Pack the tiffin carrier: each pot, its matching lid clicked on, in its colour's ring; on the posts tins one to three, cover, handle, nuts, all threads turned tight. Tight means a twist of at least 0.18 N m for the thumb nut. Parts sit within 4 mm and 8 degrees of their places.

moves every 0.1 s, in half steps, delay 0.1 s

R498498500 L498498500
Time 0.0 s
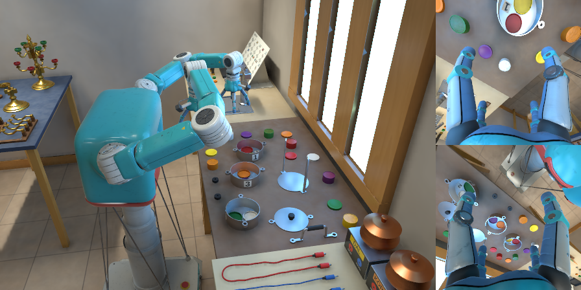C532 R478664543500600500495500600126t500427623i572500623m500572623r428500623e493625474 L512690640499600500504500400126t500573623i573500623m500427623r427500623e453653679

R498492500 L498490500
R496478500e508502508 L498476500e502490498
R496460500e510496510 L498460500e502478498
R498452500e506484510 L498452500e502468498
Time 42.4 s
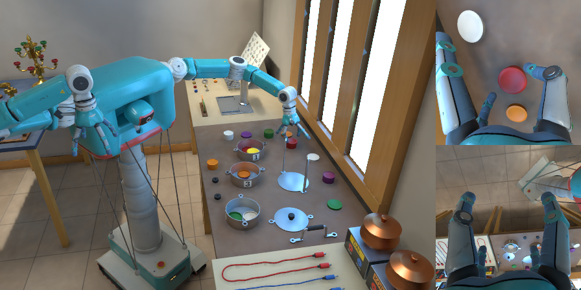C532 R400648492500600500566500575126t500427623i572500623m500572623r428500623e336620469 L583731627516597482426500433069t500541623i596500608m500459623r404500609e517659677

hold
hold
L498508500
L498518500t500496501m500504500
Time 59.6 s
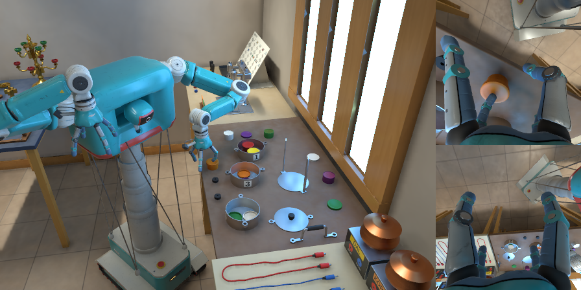C532 R400648492500600500566500575126t500427623i572500623m500572623r428500623e336620469 L477734588503600499401503514067t500540623i592500612m500460619r408500612e518679647

L502476502500500510500m500499505
L514474499490500508500m500499503r497500497
L524480495482502505500r498500498
L530490495478502505500m500501499
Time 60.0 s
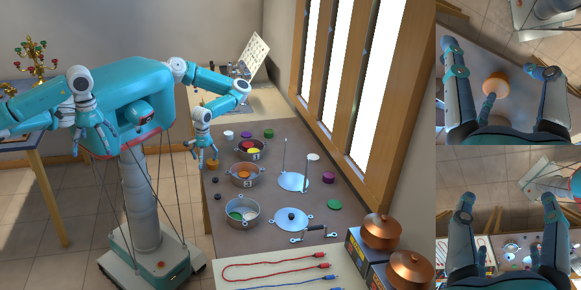C532 R400649492500600500566500575126t500427623i572500623m500572623r428500623e336620469 L478730588500600496401501514070t500541623i592500612m500458624r404500609e519676650

L532496495478500505500r498500498
L528500495480500503500r497500497
L522500495482500503500
L512498499
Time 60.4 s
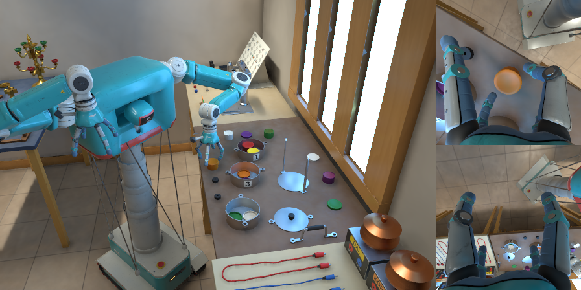C532 R400648492500600500566500575126t500427623i572500623m500572623r428500623e336620469 L483729587497598482401500514068t500541623i592500612m500459624r406500611e519673661

L504498500496500500500
L500498500
hold
L500500502
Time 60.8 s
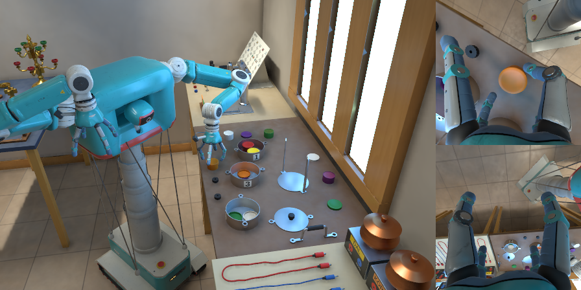C532 R400649492500600500566500575126t500427623i572500623m500572623r428500623e336620469 L486730586496597475401500514068t500541623i592500612m500459623r406500610e518672665

L500510502
L498522500t500496500m500504500r498500498
L498524500t500495500m500505500
L498518500t500495500m500505500
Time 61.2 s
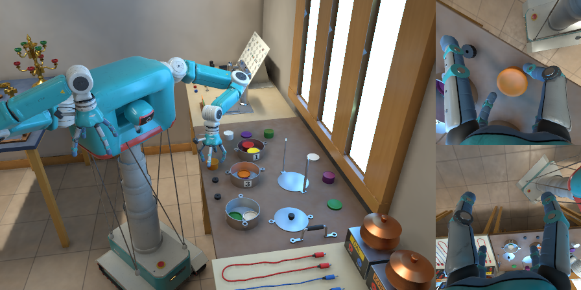C532 R400648492500600500566500575126t500427623i572500623m500572623r428500623e336620469 L486733586496597476401500514065t500539623i592500612m500461623r406500611e518673665

L500510502t500495500m500505500
Lt500495500m500506500
Lt500495500m500506500
Lt500495500m500506500
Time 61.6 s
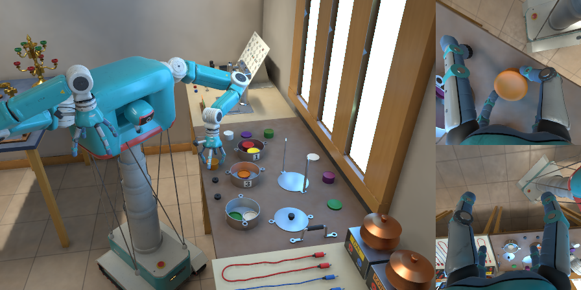C532 R400648492500600500566500575126t500427623i572500623m500572623r428500623e336620469 L486735586496597475401500514054t500533623i592500612m500466624r407500611e517675665

Lt500497499m500505498
Lt500492497i502500498m500513495r499500499
Lt500486495i499500501m500520492r502500502
Lt500485495i497500503m500520493r505500504
Li496500503m500520493r505500504
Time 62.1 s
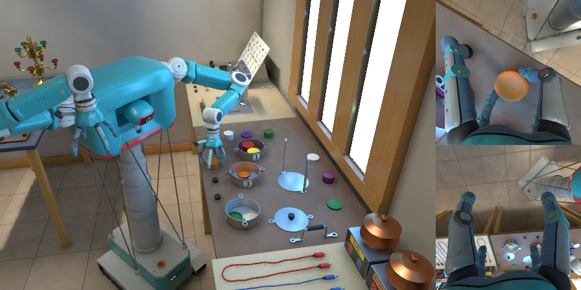C532 R400648492500600500566500575126t500427623i572500623m500572623r428500623e336620469 L486735586496597476401500514050t500532623i591500613m500469623r408500612e517675665

Li496500503r505500504
L498492500i496500503r504500503
L500470498500498500500r503500502
L508446496500494500500
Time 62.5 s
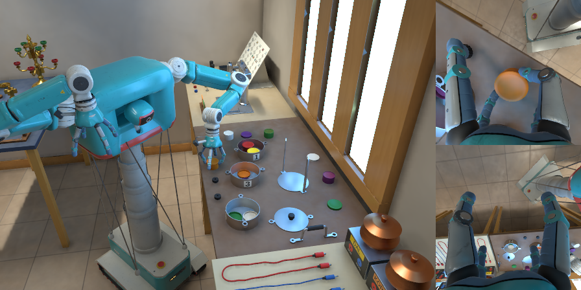C532 R400648492500600500566500575126t500427623i572500623m500572623r428500623e336620469 L486735586496597476401500514049t500532623i587500616m500469622r413500616e517675665

L535434486500488500500
L561436473500484500500r502500501
L582450462500482500500
L592468458500484500500r503500501
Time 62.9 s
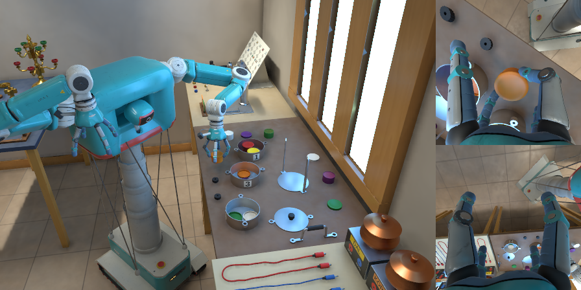C532 R400648492500600500566500575126t500427623i572500623m500572623r428500623e336620469 L493723583498597475400500506049t500532623i585500618m500469622r415500618e520667664

L596480456500484500500r503500502
L592490460500484500500r504500502
L571502469498486500500
L551510478498488498500
